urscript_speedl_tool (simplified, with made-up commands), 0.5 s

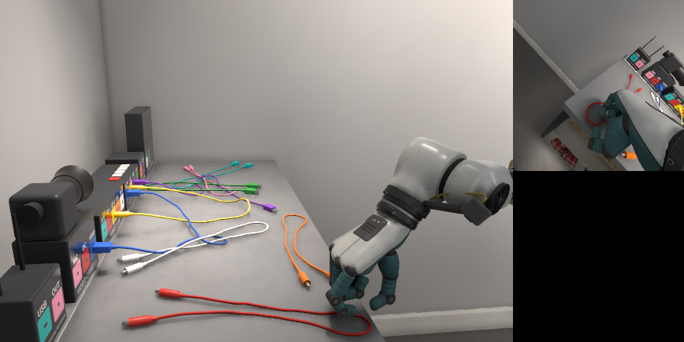R 145 342 501, 0 100 0, -94 0 -35, 11, tips 18 28 106, 18 66 107, 7 43 74, -10 41 66, -21 39 59. Base. Camera 1132, 0 26 96, 100 0 0

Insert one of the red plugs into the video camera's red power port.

speedl(in_tool([-0.021, 0.079, -0.096, -0.01, 0.06, 0.62]), a=5)
rq_move(225)
set_thumb([0.000, 0.000, 0.000])
set_index([0.000, 0.000, 0.000])
set_middle([0.000, 0.000, 0.000])
set_ring([0.000, 0.000, 0.000])
set_little([0.000, 0.000, 0.000])
set_base([0.000, 0.000, 0.000])
